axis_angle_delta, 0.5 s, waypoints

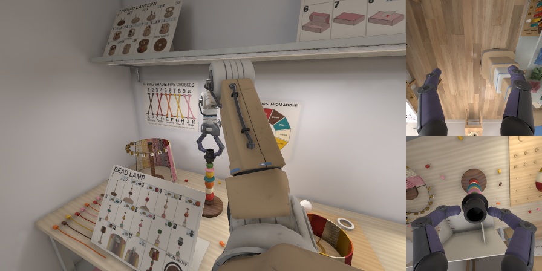R 261 -696 284, -1 0 -100, -95 32 1, 45, tips 0 -31 130, 0 31 131. L 436 362 296, 0 0 -100, 0 -100 0, 126, tips 0 75 146, 0 -74 147. Base. Head -69 19. Camera 56 -89 595, 34 -88 -33, -93 -36 0

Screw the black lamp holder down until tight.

right position: 0.0 0.0 0.0; rotation: 0.01 0.00 1.00 61.5; gripper: 4.5; thumb: 0.0 0.0 0.0; index: 0.0 0.0 0.0
head: 0.0 0.2
